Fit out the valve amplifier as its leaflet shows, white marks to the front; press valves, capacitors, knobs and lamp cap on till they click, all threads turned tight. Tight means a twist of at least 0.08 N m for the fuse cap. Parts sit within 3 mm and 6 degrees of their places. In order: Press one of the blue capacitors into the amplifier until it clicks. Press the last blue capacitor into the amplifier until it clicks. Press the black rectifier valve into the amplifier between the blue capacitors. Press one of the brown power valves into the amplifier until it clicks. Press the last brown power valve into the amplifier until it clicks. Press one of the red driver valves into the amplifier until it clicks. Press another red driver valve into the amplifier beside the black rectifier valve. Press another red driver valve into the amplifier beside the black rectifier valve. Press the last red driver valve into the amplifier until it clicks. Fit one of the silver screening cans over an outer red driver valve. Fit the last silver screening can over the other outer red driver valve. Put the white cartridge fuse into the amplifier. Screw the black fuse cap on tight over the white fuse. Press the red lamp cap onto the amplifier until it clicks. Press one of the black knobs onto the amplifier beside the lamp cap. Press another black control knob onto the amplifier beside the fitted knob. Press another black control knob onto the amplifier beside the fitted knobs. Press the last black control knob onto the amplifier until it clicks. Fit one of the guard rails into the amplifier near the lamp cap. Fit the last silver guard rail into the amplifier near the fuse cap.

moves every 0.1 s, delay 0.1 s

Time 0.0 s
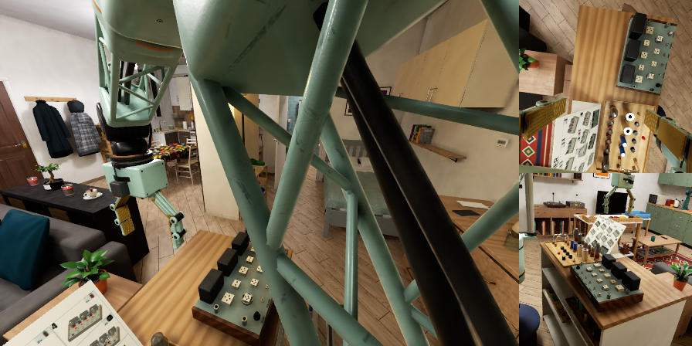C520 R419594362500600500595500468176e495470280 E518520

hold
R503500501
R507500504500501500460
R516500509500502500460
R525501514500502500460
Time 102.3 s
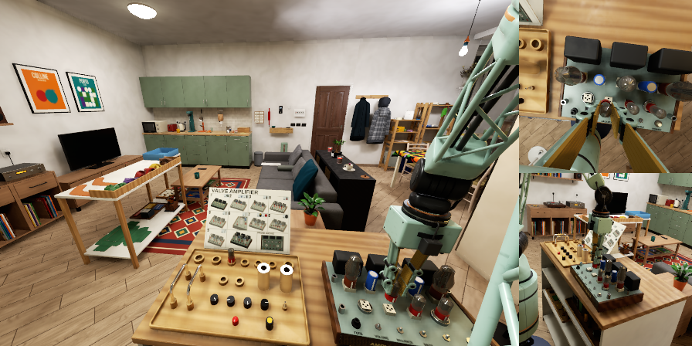C520 R599626347497600501598503483025e561452280 E483520

R500508500
R500503500
hold
hold
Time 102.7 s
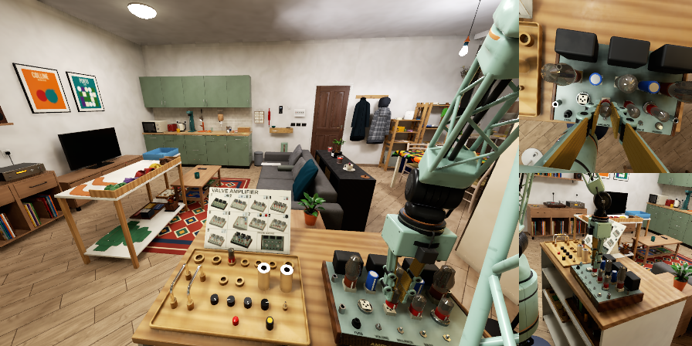C520 R600631347500600500599500483025e563453284 E483520

hold
R500502500
R500504500
R500505500
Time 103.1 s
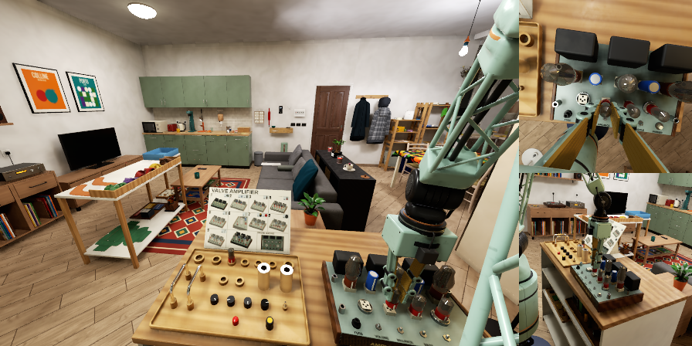C520 R600631347500600500599500483025e563453284 E483520

R500505500
R500505500
R500505500
R500506500
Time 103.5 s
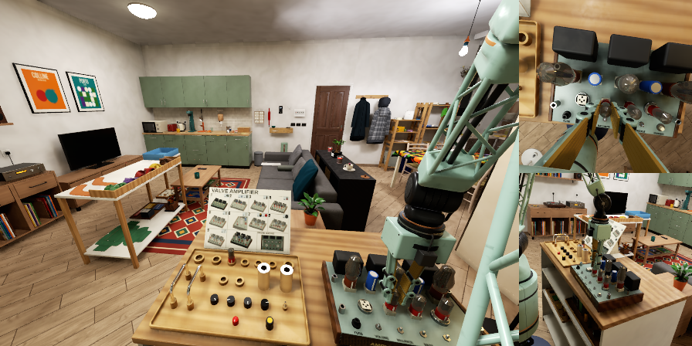C520 R600633347500600500599500483025e564453286 E483520

R500507500
R500507500
R500508500
R500510500
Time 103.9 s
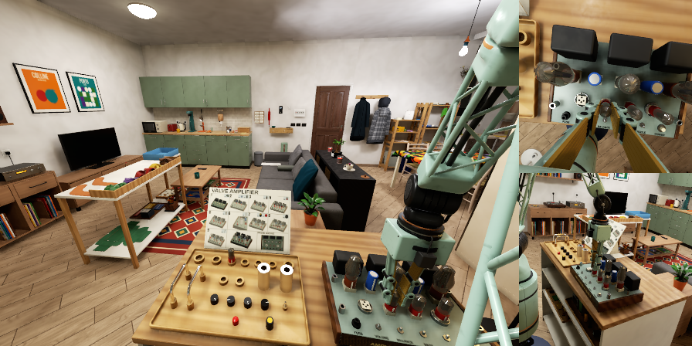C520 R600634347500600500599500483025e565454288 E483520

R500510500
R500508500
hold
hold
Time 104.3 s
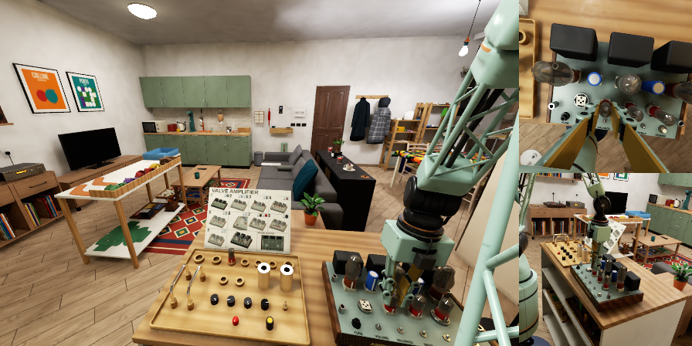C520 R600635347500600500599500483025e565454288 E483520

R500505500
R500502500500500500516
R500501500
hold
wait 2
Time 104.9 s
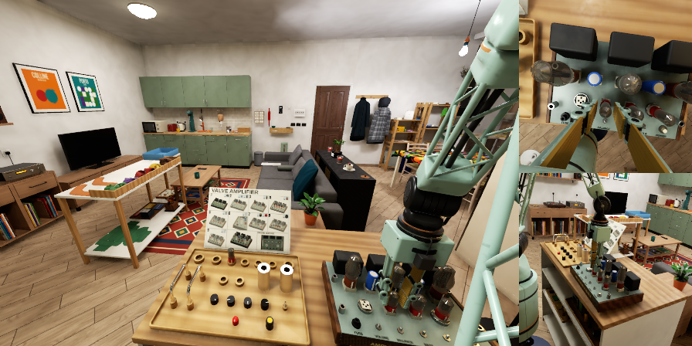C520 R600636346500600500599500483042e565454288 E483520

hold
R500495500
R500488500
R500476500
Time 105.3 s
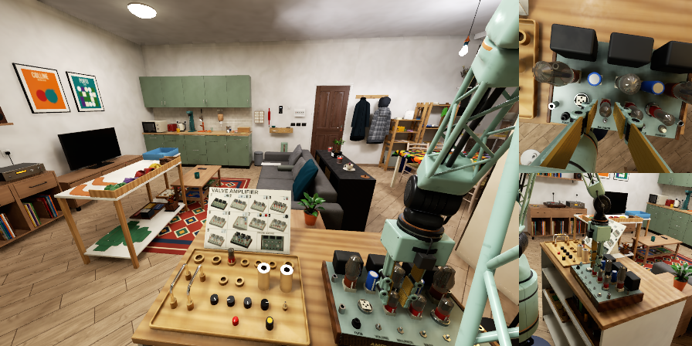C520 R600634346500600500599500483042e565454287 E483520

R498466500
R490458501
R480456504499499500500
R464470507499497500500
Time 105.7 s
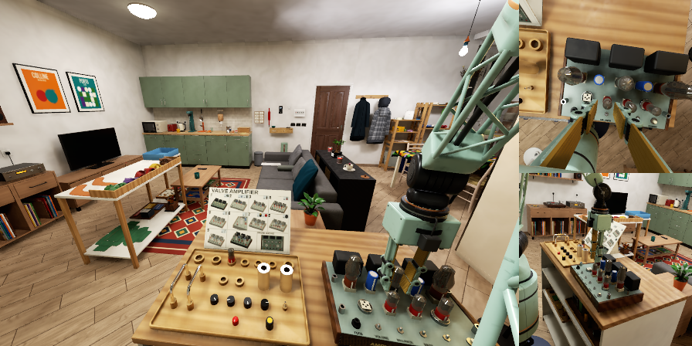C520 R597619347501600501599500483042e557451276 E483520

R451487510499496501500
R446502512499496502500
R445507512500497503500
R446509512500497503500
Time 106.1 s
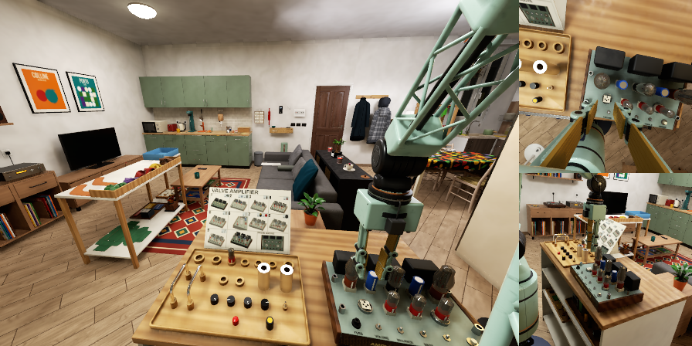C520 R577614352503600500599497488042e550450268 E483520

R446509513500497503500
R446509514501496504500
R446509515501496505500
R447509516501497505500
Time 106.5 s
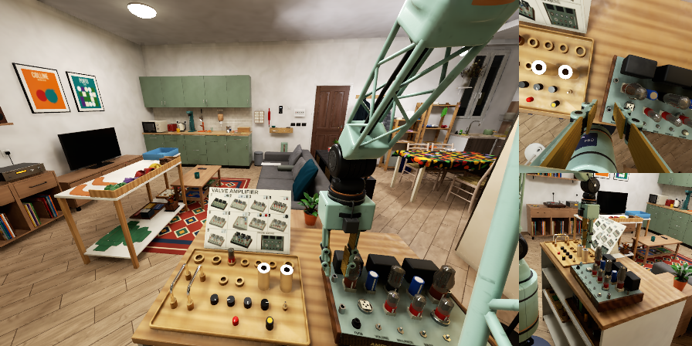C520 R552618358503600500600496494042e545450275 E483520

R446510520500497504500
R446510521500496504500
R446510522500496504500
R447509523501496504500
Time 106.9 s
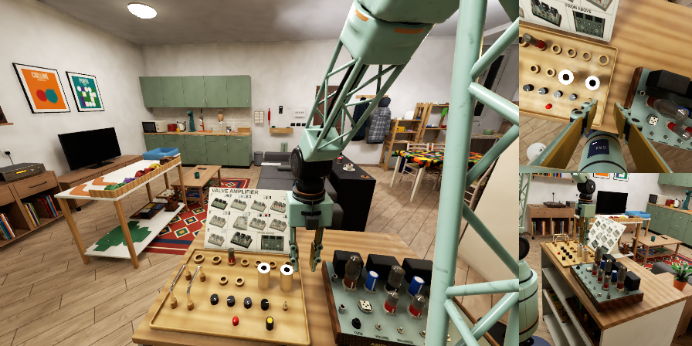C520 R530621368503600499600497498042e539452287 E483520

R447510525501497504500
R448510527501497504500
R450510529500496504500
R451510530500496503500
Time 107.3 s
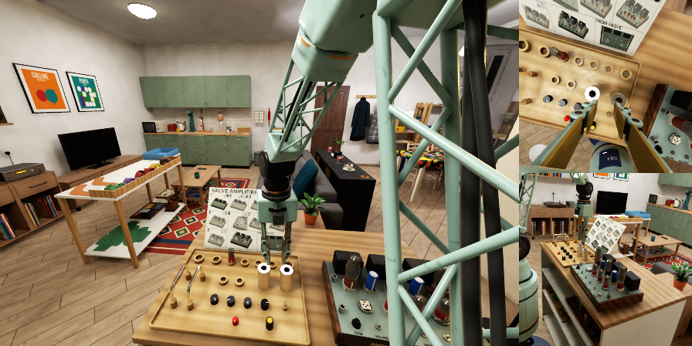C520 R511625377503600500600497502042e532455296 E483520

R451510532501496503500
R451510533501497503500
R452509533501497503500
R453510534501496503500
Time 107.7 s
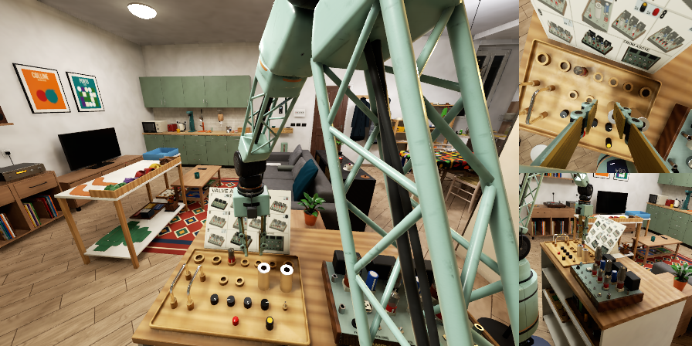C520 R488629393502600499600498508042e519463314 E483520

R454510534501496503500
R459510532502497503500
R465509527502498502500
R477510517502498502500
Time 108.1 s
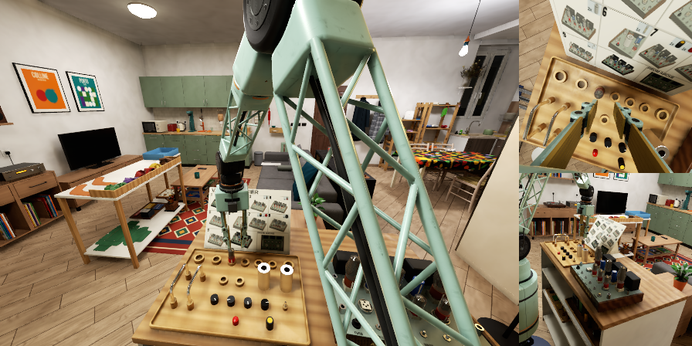C520 R473632405502600499599499512042e511469324 E483520

R489512508
R498509502
hold
hold
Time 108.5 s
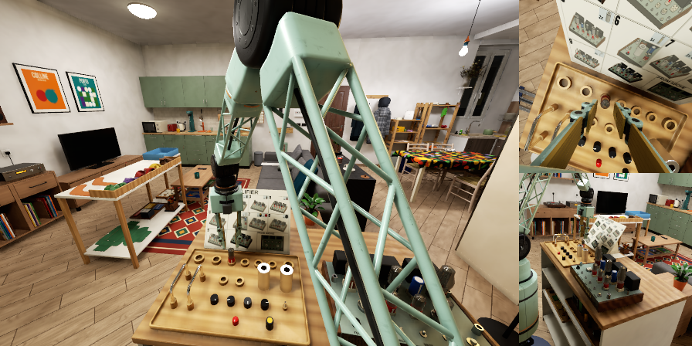C520 R468636408501600499599499514042e507473329 E483520

hold
R500504501
R499508501
R499515500
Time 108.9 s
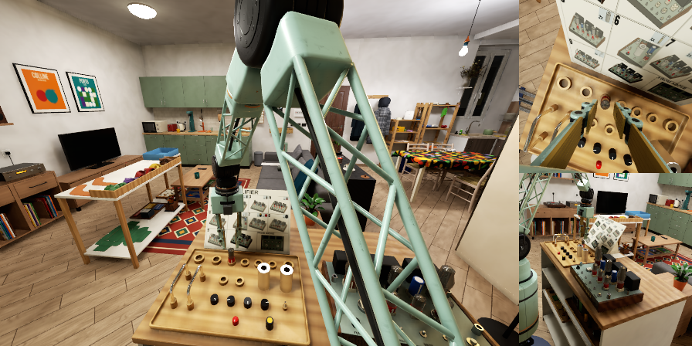C520 R468637408500600500599500514042e507473329 E483520

R499519500
R500522500
R500521500
R500516500
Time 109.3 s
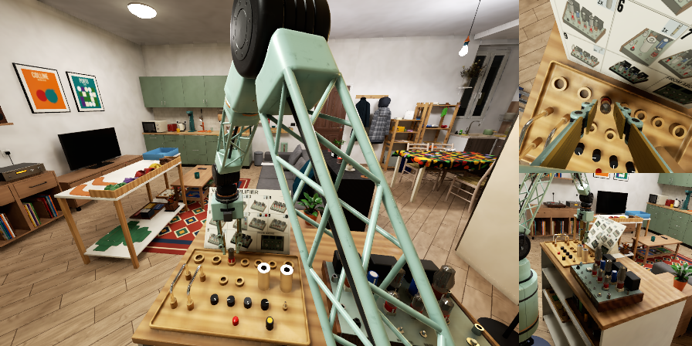C520 R468645408500600500599500514042e505476333 E483520

R500510500
R500504500
R500501500500501500500
hold
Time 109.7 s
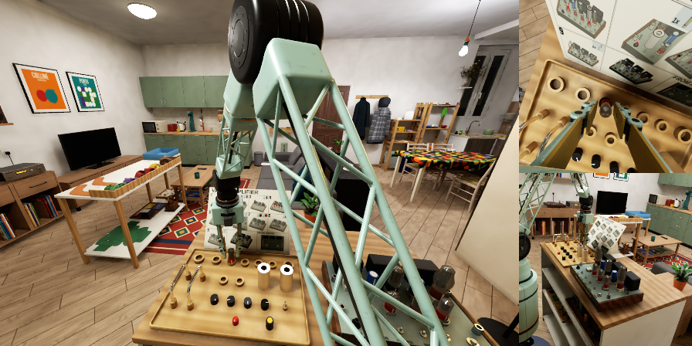C520 R468649408500600500599500513042e503478336 E483520

R500500500500500500460
R500500500500500500460
R500500500500500500460
R500500500500500500462
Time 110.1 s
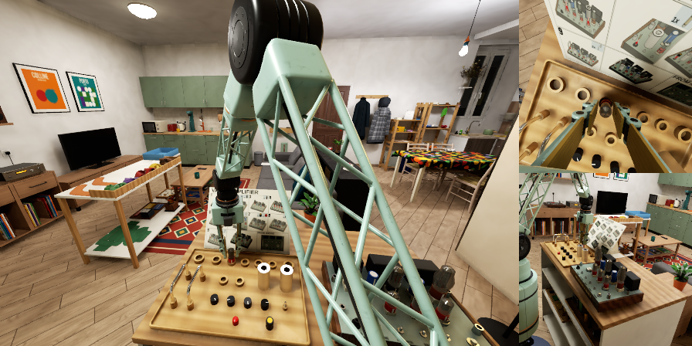C520 R468649408500600500599500513031e503478336 E483520

hold
hold
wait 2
R500495500
R500488500
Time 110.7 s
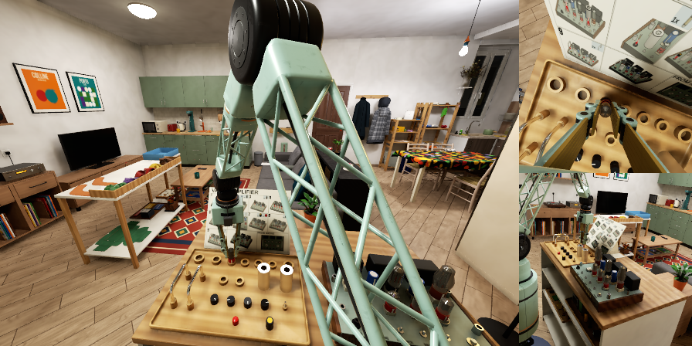C520 R468648408500600500599500513025e504478336 E483520

R501477499
R502467498
R507457493
R514454488
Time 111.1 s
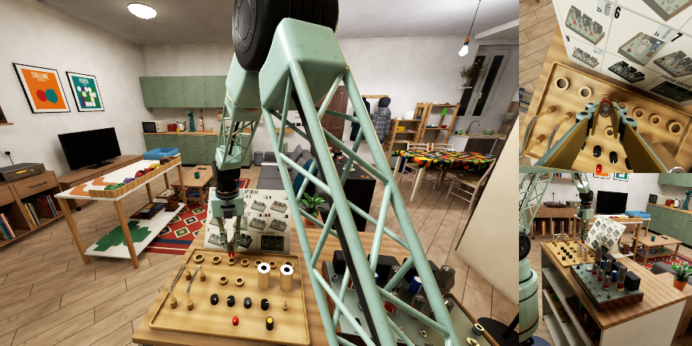C520 R469638408500600501599500513025e506474331 E483520

R525460478499502500500
R534471471499503500500
R540484466499504499500
R542494464498504499500
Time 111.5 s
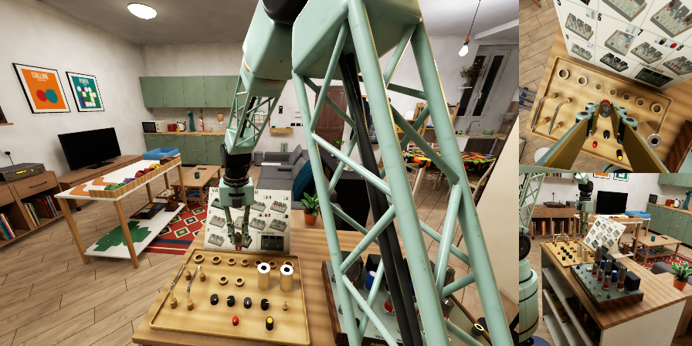C520 R480622398498600502599501510025e516464315 E483520

R544500464498504498500
R546502465498504498500
R547502466498504498500
R548502467498504498500
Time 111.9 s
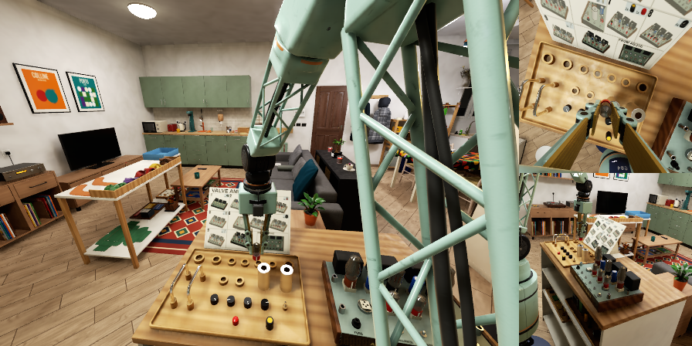C520 R499622383498600501600502504025e527457301 E483520

R549502469498504498500
R550502471499504498500
R551503473499504497500
R552502474498504497500
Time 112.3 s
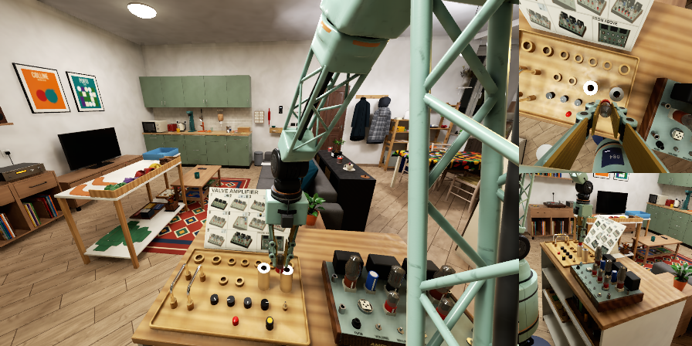C520 R522623368497600501600503498025e538453287 E483520

R552502478498504497500
R554502480499504497500
R554503481499504496500
R555503482499504496500
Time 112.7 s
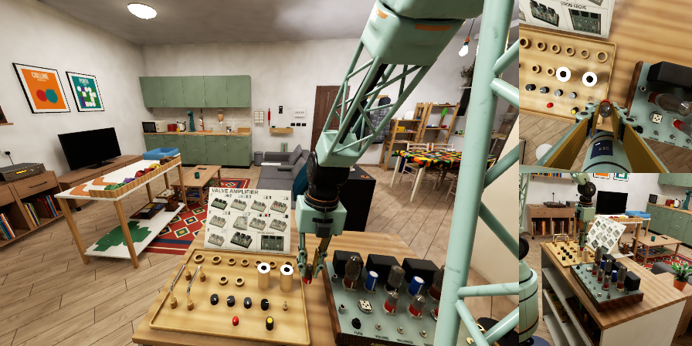C520 R541623360496600501600504493025e544451281 E483520

R554503485498504496500
R554502486498504496500
R553502487499503496500
R553502487499503496500
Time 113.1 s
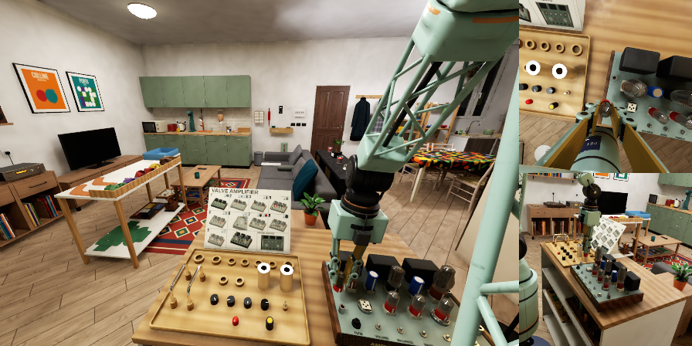C520 R564624354496600501599504487025e549451277 E483520

R545508489499503496500
R535515492498503496500
R521517495
R510514498
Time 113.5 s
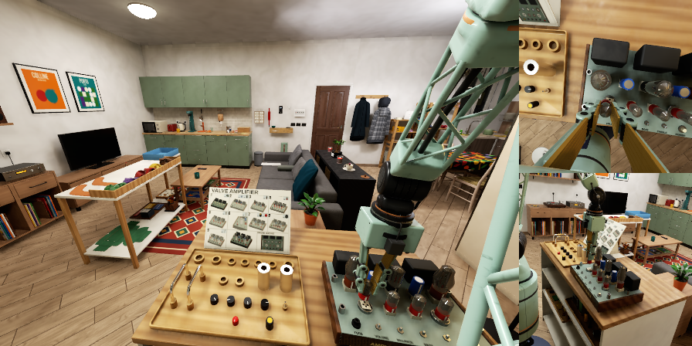C520 R582629350497600500599503483025e556452281 E483520

R502508500
hold
R500501500500500499500
hold
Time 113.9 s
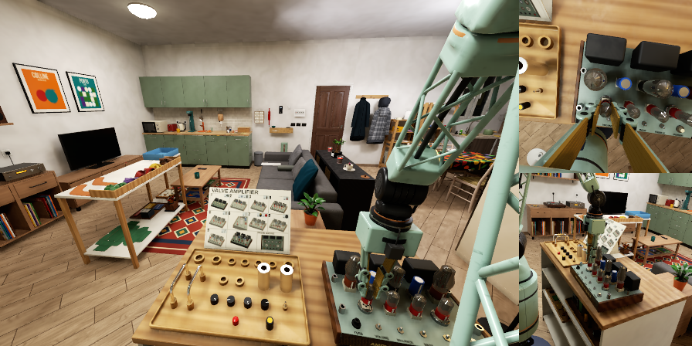C520 R582631350500600500599500483025e556452283 E483520

hold
hold
R500502499
R500504499500501500500
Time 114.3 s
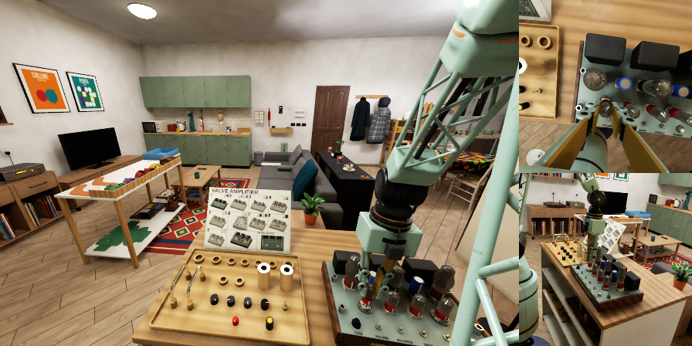C520 R582631350500600500599500483025e557452284 E483520

R500505500
R500505500
R500505500
R500505500
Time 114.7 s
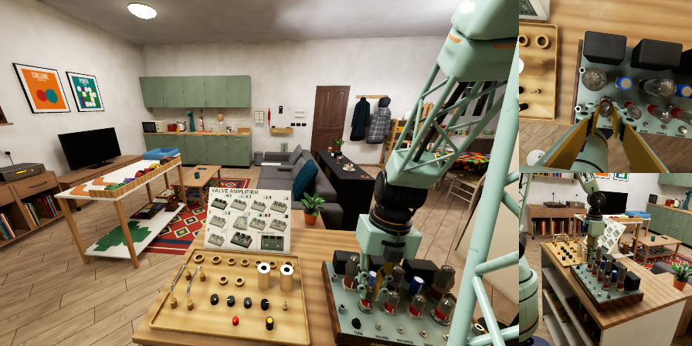C520 R582633350500600500598500482025e557453285 E483520

R500505500
R500506500
R500507500
R500509500
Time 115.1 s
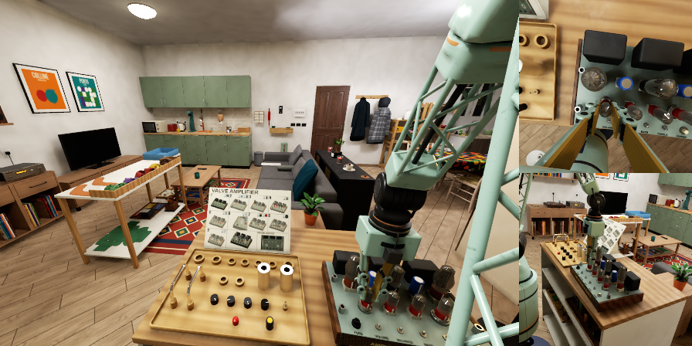C520 R582634350500600500598500482025e558453286 E483520

R500510500
R500509500
R500508500
hold
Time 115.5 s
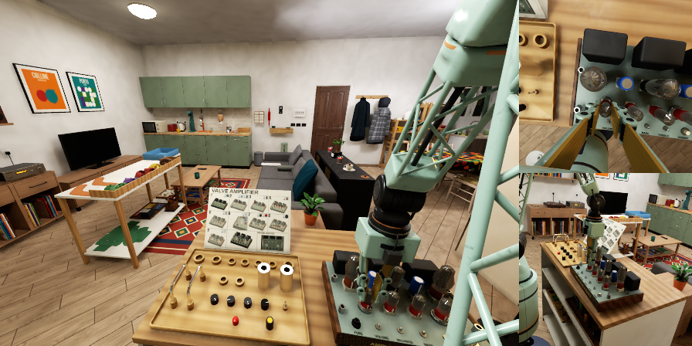C520 R582635350500600500598500482025e558453288 E483520

hold
R500505500
R500502500500500500516
R500501500
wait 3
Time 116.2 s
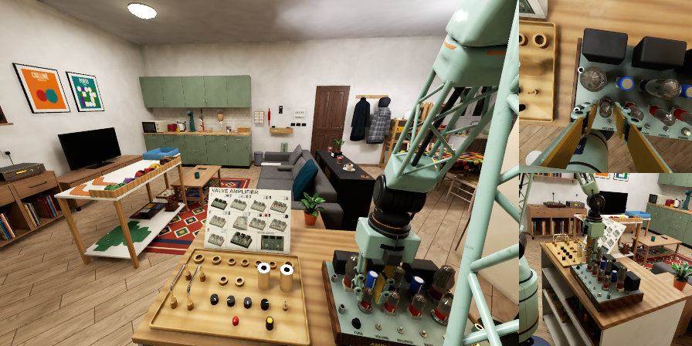C520 R582635350500600500598500482042e558453287 E483520

hold
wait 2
R500495500
R500489500
R500479500
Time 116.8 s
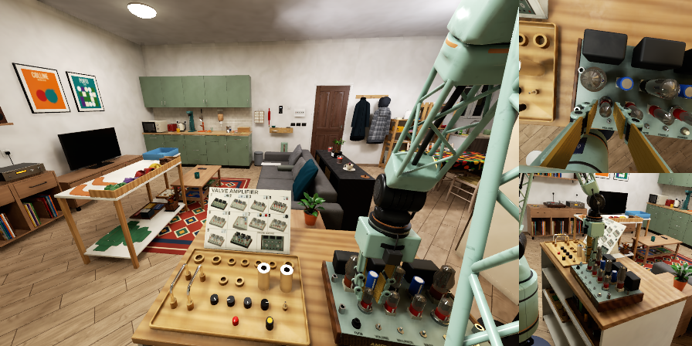C520 R582633350500600500598500482042e557453285 E483520

R498471500
R487466499
R475467499
R461481500499499501500
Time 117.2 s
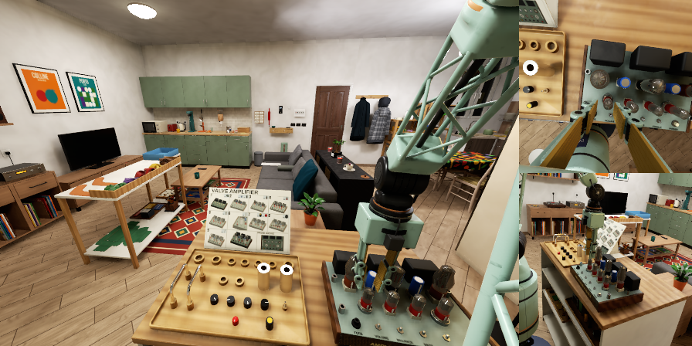C520 R577620349501600501598499482042e551450271 E483520

R451498501499498501520
R448509505
R448511507500498502500
R451512513500497503500
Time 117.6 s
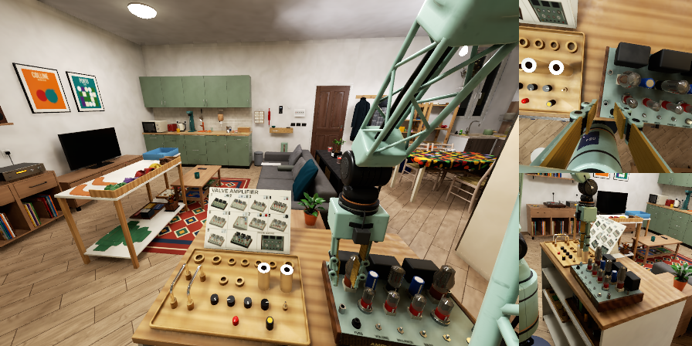C520 R556621351503600500599497484055e546450271 E483520

R451513520
R454513527500498504500
R458513532
R462512536
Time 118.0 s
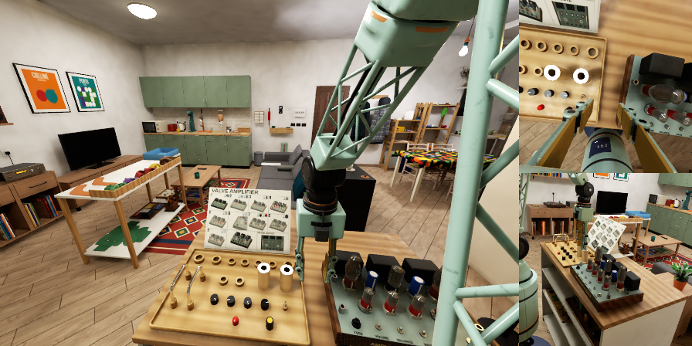C520 R540625360504600499599496487062e543451281 E483520

R465512537501498504500
R471512534501498504500
R478511529
R487511518
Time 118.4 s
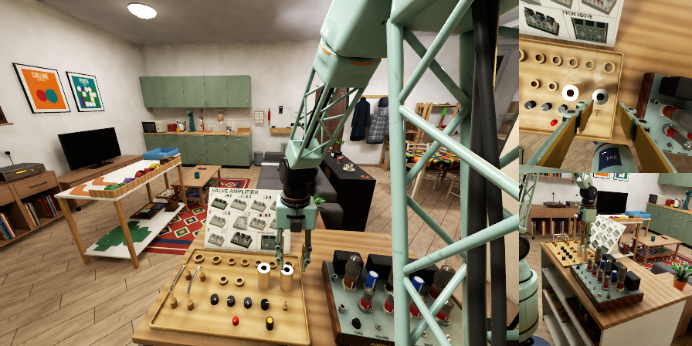C520 R526630376502600498599498489062e536456301 E483520

R495511507
R499507501
hold
R500500500
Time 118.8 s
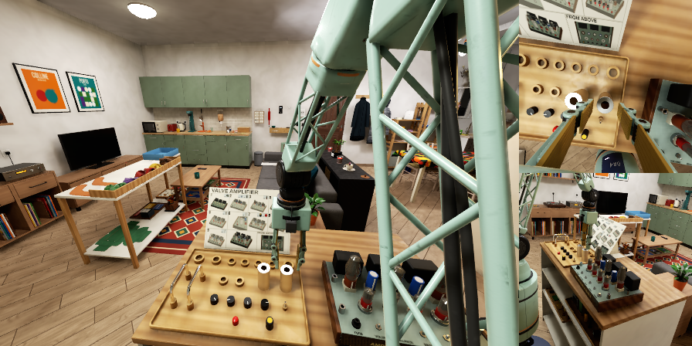C520 R524633378500600500599500489062e536457305 E483520

hold
R500501500
R500505500
R500510500
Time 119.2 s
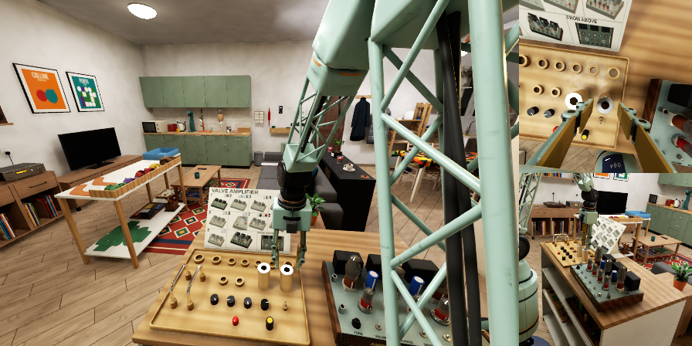C520 R524634378500600500599500489062e536458305 E483520

R500519500
R499525500
R500523500
R500515499
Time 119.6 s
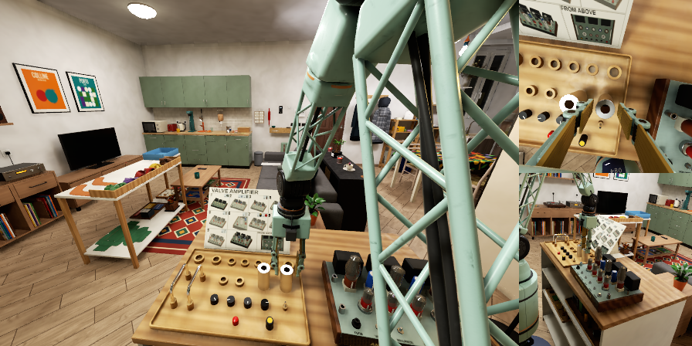C520 R524643378500600499599500489062e535461313 E483520

R500507500
hold
R500500500
R500499499500500500460
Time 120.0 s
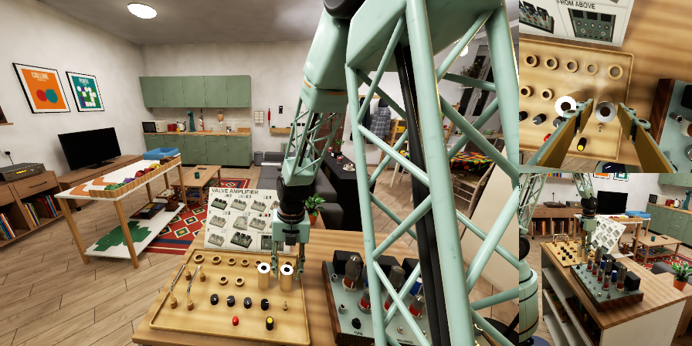C520 R524645378500600500599500489062e534461315 E483520

R500500500500500500460
R500500500500500500460
hold
hold
R500500500500500500460
